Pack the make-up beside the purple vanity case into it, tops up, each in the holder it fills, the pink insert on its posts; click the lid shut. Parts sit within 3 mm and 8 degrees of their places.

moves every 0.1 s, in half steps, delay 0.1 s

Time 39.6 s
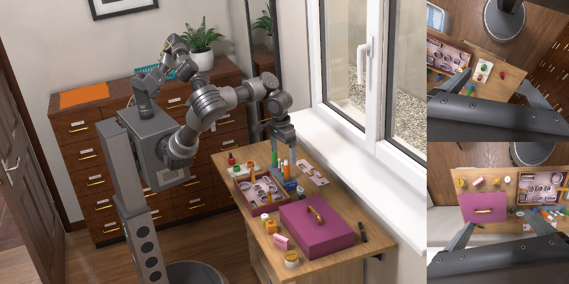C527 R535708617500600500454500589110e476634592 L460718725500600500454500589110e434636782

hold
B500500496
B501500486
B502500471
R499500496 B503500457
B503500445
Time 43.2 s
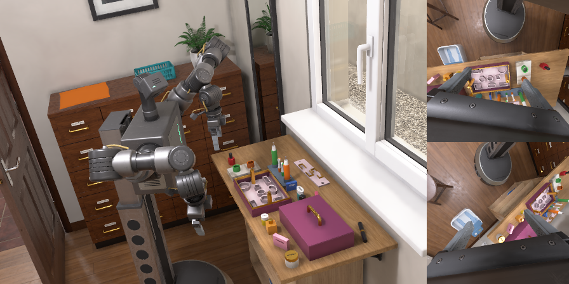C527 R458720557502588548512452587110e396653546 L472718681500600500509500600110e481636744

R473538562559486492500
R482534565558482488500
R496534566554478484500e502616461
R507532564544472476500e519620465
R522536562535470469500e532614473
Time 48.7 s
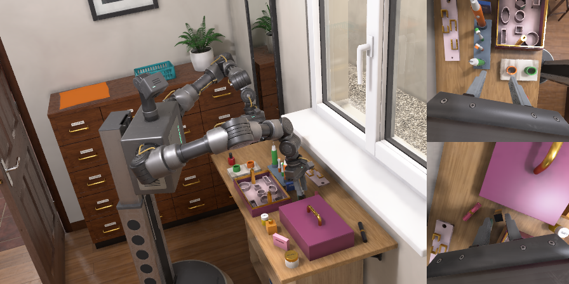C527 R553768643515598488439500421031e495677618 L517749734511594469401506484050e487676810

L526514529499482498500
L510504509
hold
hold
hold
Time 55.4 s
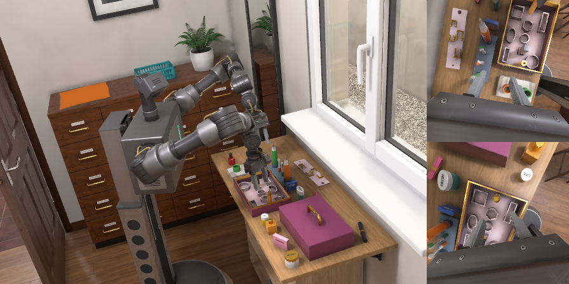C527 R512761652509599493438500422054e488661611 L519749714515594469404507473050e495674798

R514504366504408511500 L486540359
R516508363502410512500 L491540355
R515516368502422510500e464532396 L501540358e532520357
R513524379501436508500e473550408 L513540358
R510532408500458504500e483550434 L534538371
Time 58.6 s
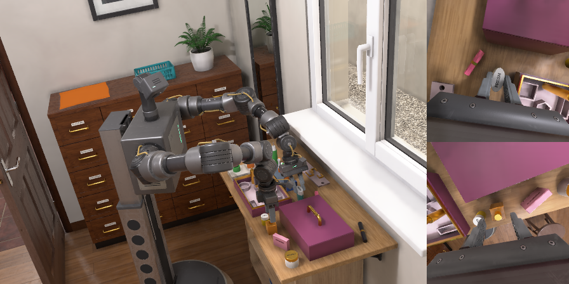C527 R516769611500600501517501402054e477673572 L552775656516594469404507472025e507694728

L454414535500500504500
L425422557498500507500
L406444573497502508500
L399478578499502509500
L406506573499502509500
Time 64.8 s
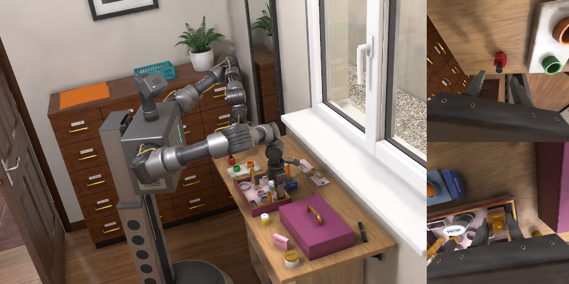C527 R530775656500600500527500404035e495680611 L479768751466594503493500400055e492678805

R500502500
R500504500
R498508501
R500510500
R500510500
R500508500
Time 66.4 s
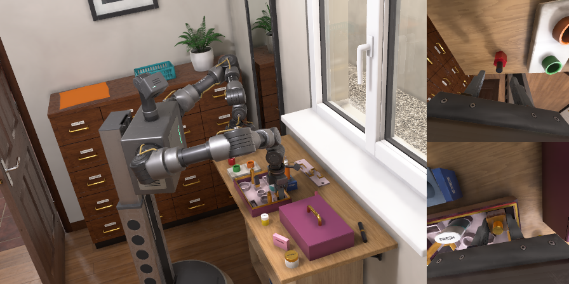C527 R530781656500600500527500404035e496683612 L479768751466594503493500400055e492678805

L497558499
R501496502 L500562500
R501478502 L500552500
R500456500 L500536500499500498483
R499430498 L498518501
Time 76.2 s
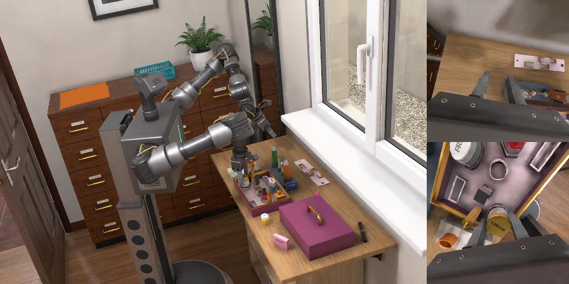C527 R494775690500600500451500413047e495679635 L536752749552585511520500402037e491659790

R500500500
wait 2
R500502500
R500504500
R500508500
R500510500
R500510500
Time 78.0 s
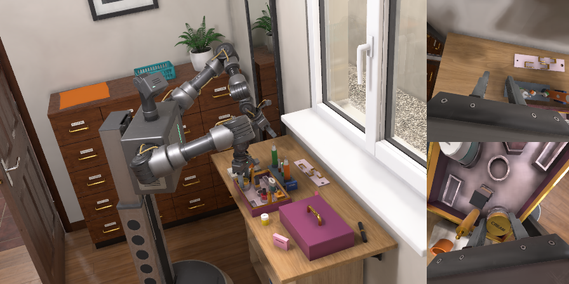C527 R494780690500600500451500413047e496683636 L536752749552585511520500402037e491659790

R500502500500500500505
hold
hold
R497488499
R497468499e492468497
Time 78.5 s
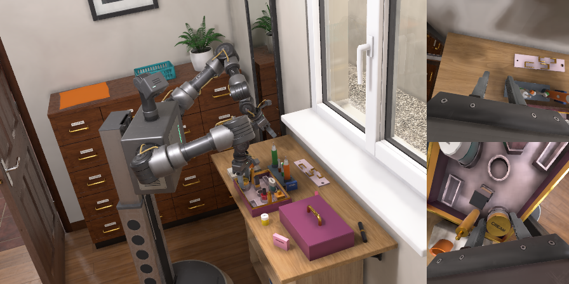C527 R494781690500600500451500413052e496684636 L536752749552585511520500402037e491659790

R500442496 L500486500
R503420490 L500464500
R509416469 L501444487
R519428433500502500500 L503440463
R529450399500504500488 L506448427
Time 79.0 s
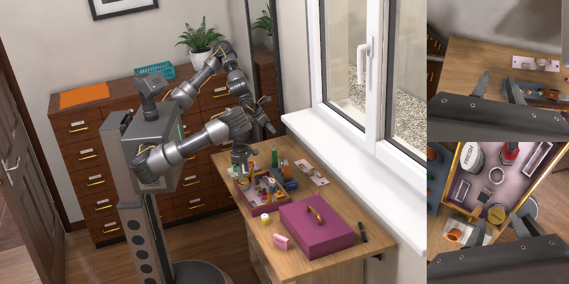C527 R495765687500600500451500413052e494673632 L536745748552585510520500402037e489655791

R537472374501506502500 L511464391e516466397
R541488362501508502500 L514480366e526476372
R540500360500510500500 L514494359e526488361
R539506363500512500500 L512502360500502500500e525502364
R540512365498512501500 L512508360e518510364
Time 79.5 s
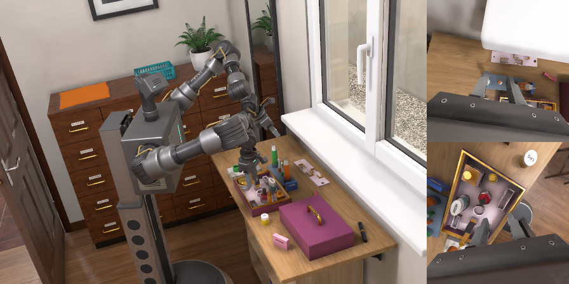C527 R503761656500600501446501416040e490668604 L538739720552585511520500402037e492649767

R540514365498512501500 L512512360
R539516363500512500500e461514404 L512520360
R540518360500512500500 L513528366
R540516360499512498500 L511540380
R539518363497512499500 L508560409
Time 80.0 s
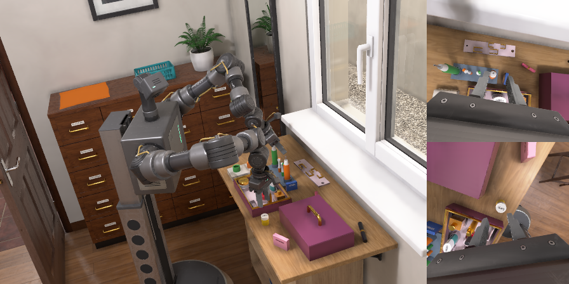C527 R513764623499600501438500422040e481672579 L541743688551585511520501402037e494654735

R540518365497510499500 L506582448
R540520371498510501500e468518450 L504602481e520566462
R535520381e474516461 L504612499e526572477
R529522407500504500500e484516474 L501600502e529578491
R517524444499502498500e494516485 L498572501e526568501
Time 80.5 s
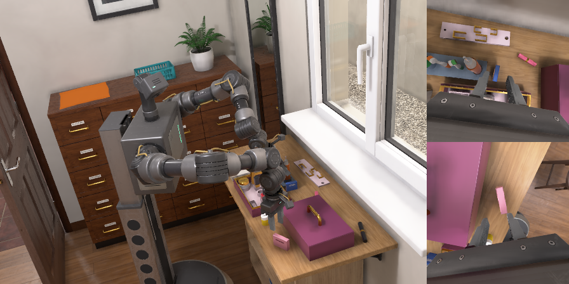C527 R521769593499600500432500427040e472677564 L542765678551585511520500402037e498669720

R508522476 L498540501
L499516503
R500502500
hold
hold
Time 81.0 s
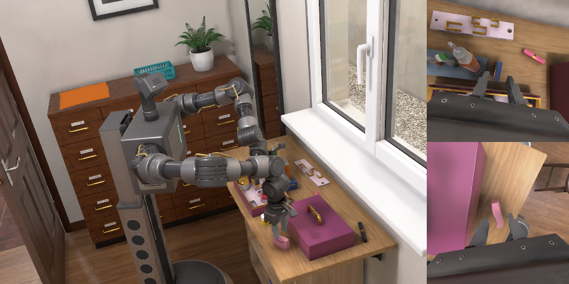C527 R523772587500600500432500427040e472679562 L542773678552585510519500402037e501679720

R500500500 L511516502
L523530504
L526536505e513540506
L520530503500500500483e514544509
L511520502
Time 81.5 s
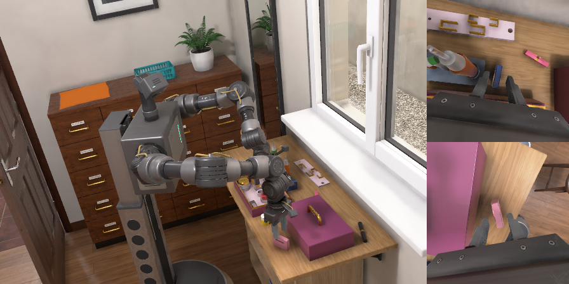C527 R523772587500600500432500427040e471679562 L545778678552585510519500402037e502683720

hold
hold
L500500500499500498480
hold
L501500502
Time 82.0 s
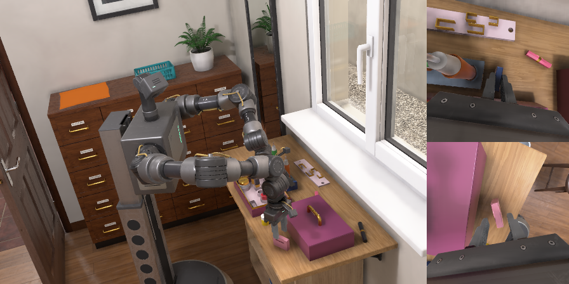C527 R523772587500600500432500427040e471679562 L547780678552585510519500402012e504687721

hold
L500498500
L498486501500502500500
L497470499502506499500
L492448501503522497500
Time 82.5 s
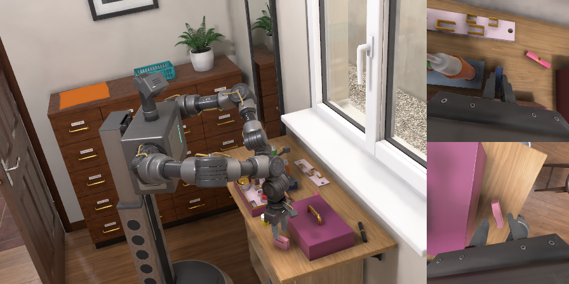C527 R523772587500600500432500427040e472679562 L547778679552585510519500402012e504686721

L484438502505538496500
L475436508505548496500
L469446510505552496500
L465456514506556498500
L461466521506560498500
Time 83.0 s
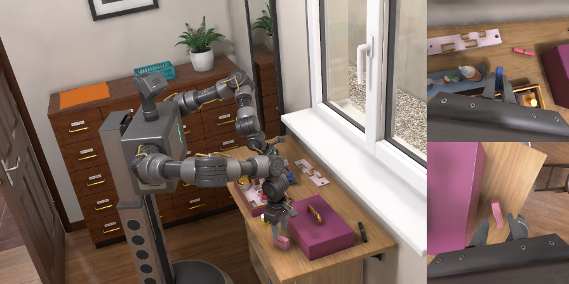C527 R523772587500600500432500427040e472679562 L541765680556583495485504401012e504674732

L453482533501568504500
L446496544495576508500e505500663
L443506552494582511500
L444510554495586508500
L447516546498582505500
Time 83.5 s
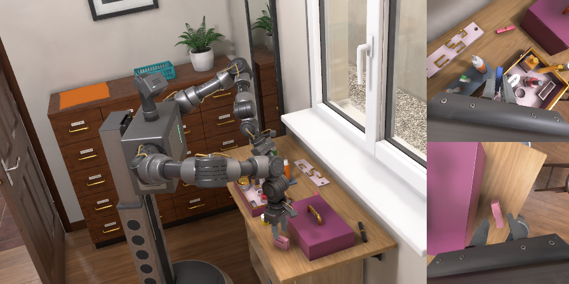C527 R523772587500600500432500427040e471680562 L530762689541584465432502426012e505670762

L454522537499574503500
L461534526501562502500
L471542520501548502500e497538542
L481544512501530502500e503532518
L491534505e504524505
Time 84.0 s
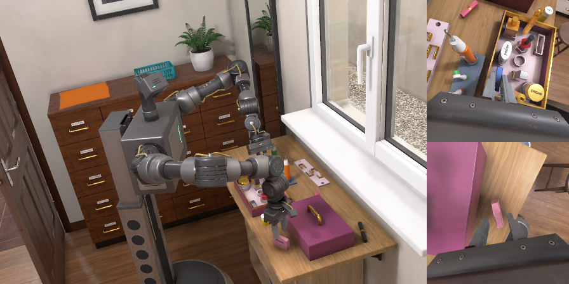C527 R523772587500600500432500427040e471679562 L520769697516585450405501470012e503681786

L496522501e504514499
Le502506499
hold
hold
hold
hold
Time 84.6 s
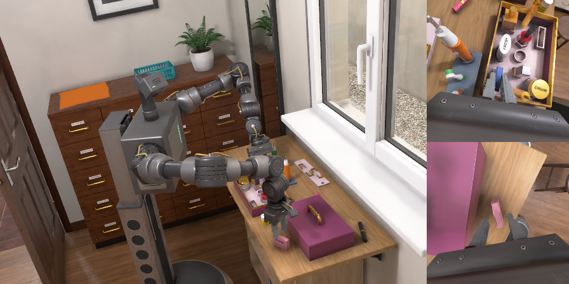C527 R523772587500600500432500427040e472679562 L520773697514585449404500473012e503684787

L502504499
L500506500
L500510500
L500510500
L500510500
L500510500
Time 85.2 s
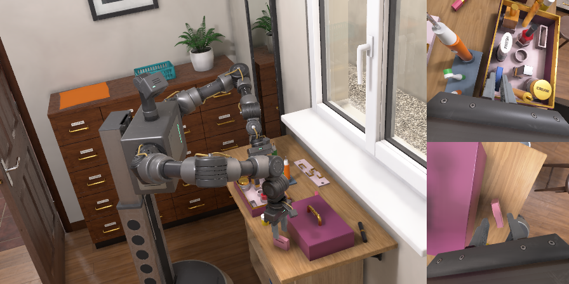C527 R523772587500600500432500427040e472679562 L520775697514585449404500473012e504685787

L500510500
L499510498
L500510500
L500510500
L500510500
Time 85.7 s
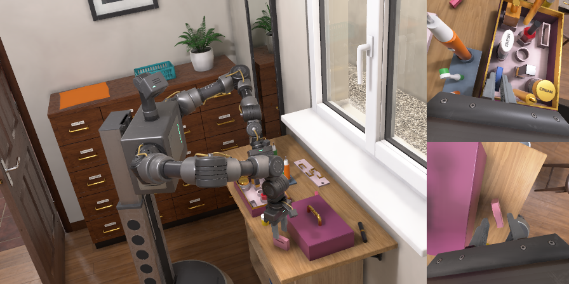C527 R523772587500600500432500427040e472679562 L520777697514585449404500473012e504687786

L500508500
hold
hold
R500518500 L500502500501500502510
R502536499 L500502500499500503508
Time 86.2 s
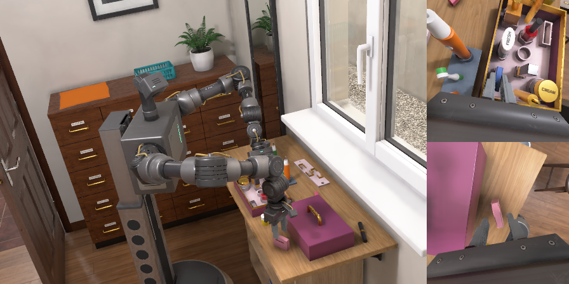C527 R523772587500600500432500427040e472679562 L520778697514585449404500473012e504688786

R502544499
R502536499500500500483 L500496500
R500520500 L499480498
R498508501500500500461 L497462497
L497442497
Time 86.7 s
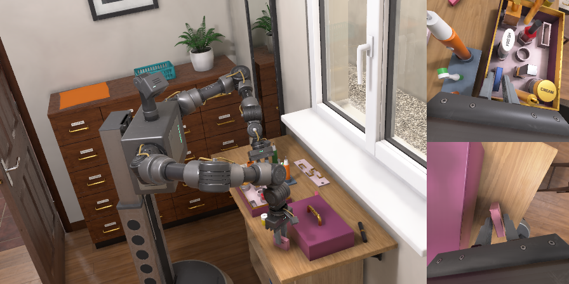C527 R523780587500600500432500427018e473684562 L520777697513585449404499473020e504688787

R498500501 L495436504e483448506
L485440521498504505500
R498498501 L468454540494506513500
R498482507500502500500 L459464561490512519500
R495464519500504500500 L460472573489514521500
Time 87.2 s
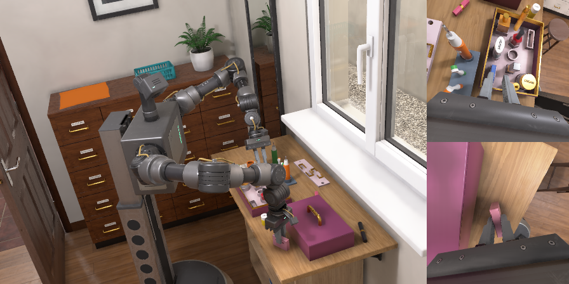C527 R523780587500600500432500427015e473684562 L516764701508584447403494476020e500679792

R484448553500510500500 L466480579488518520500
R471444586498518501500 L476486582490520519540
R462444613498526501500e517460538 L486490587493520516540e454506565
R458450625500532500500e523460547 L497494593494518513540e455502556
R456454631501536502500 L516500601494512507540
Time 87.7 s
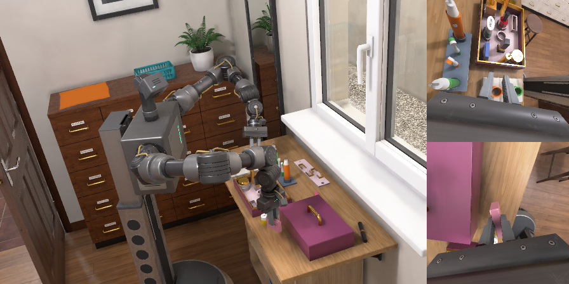C527 R517768604500600499422500437015e474678566 L510759720488580441403478491026e488681812

R456460635501540502500 L535508607492504501540e452530559
R456466635501540502500 L569520600489488494528e460548552
R456478635500538500500e535464590 L598534587486476491500e474552538
R458498630503532501500e535472596 L625546552480468486500
R461520616503524501500 L638554517475468484500
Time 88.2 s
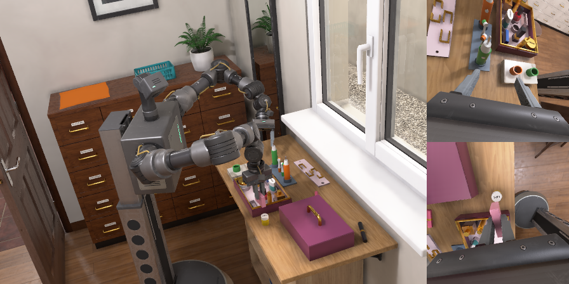C527 R507760636500600499407500464015e482670582 L525764743493574433403479487076e479688824

R471546586503516501500 L635554482475470484500
R482564554 L623548457477474485500
R492562524 L607538433482478486500
R495546508 L597530418487482484500
R498522501500500500500 L583518410498488484500
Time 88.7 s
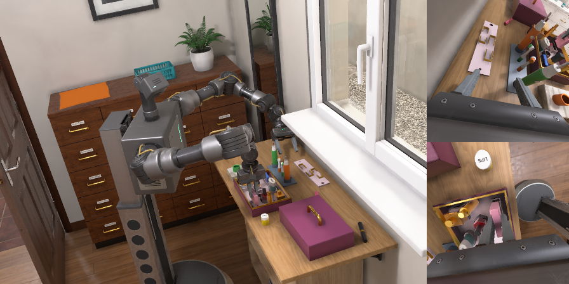C527 R503772652500600500404500473015e490675598 L554775736516560421405486471076e487704818

L575510411506494483500
R500500500 L563506420511498485500
L549506434510500487500
L529508452508500493500
L514510471503500497500
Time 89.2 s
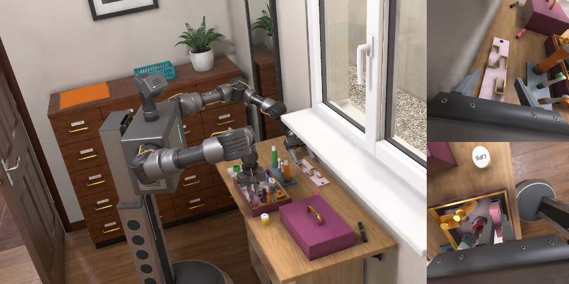C527 R502774652500600500404499473015e491677598 L569778718525561425405499468076e499709802

L504508488
hold
hold
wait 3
L499500498
hold
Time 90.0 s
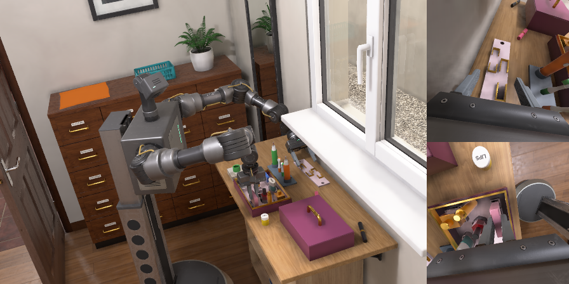C527 R502774652500600500404500473015e491677598 L570779716525562425405500468076e501710798

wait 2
R499502498
R499506498
R500508500
R500510500
R500510500
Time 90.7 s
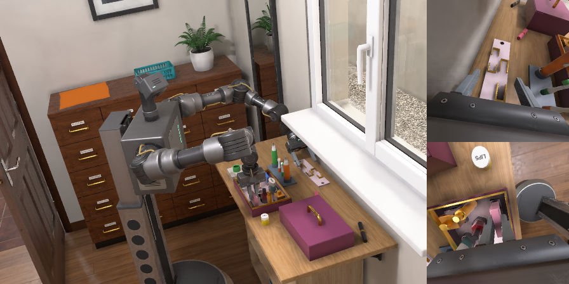C527 R502775652500600500404500473015e492678598 L570779716525562425405500468076e501710798

R498510501
R500510500
R500510500
R499510498
R500510500
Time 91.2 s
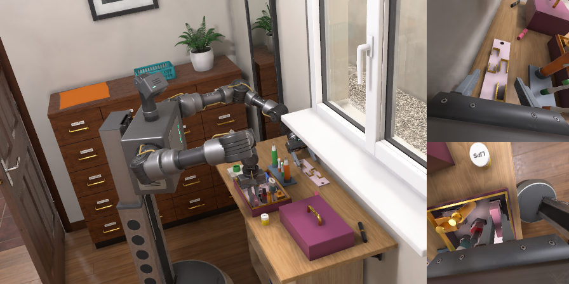C527 R502777652499600500404499473015e492680599 L570779716525562425405500468076e501710798

R500510500
R500508500
hold
hold
R498502501500500500510
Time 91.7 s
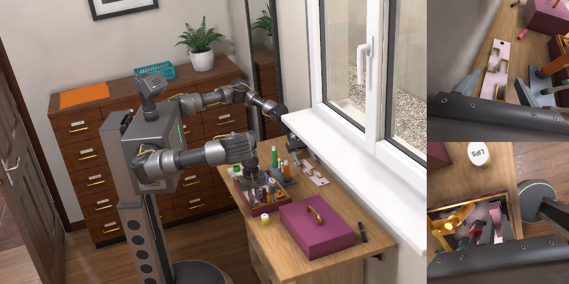C527 R502779652500600500404499473015e493682599 L570779716525562425405500468076e501710798

R498502501500500500508
hold
hold
R500496500
R500478500e494478502
